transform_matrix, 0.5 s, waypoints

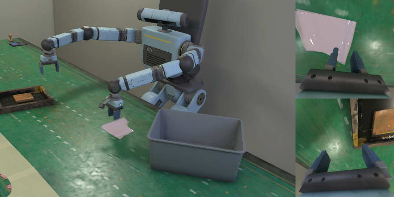R 816 -287 159, 0 0 -100, 98 -18 0, 90. L 749 324 62, 0 -3 -100, 3 -100 3, 36. Camera 1737 1650 896, -62 -67 -40, -74 67 5
right matrix: 0.181 0.983 0.000 0.816 0.983 -0.181 0.002 -0.287 0.002 0.000 -1.000 0.159; gripper: 0.090
left matrix: 1.000 0.025 0.001 0.749 0.025 -0.999 -0.031 0.324 0.000 0.031 -1.000 0.062; gripper: 0.036

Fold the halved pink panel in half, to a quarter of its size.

right matrix: 0.181 0.983 0.000 0.816 0.983 -0.181 0.001 -0.287 0.001 0.000 -1.000 0.159
left matrix: 1.000 0.022 -0.002 0.747 0.022 -1.000 -0.008 0.306 -0.002 0.008 -1.000 0.061
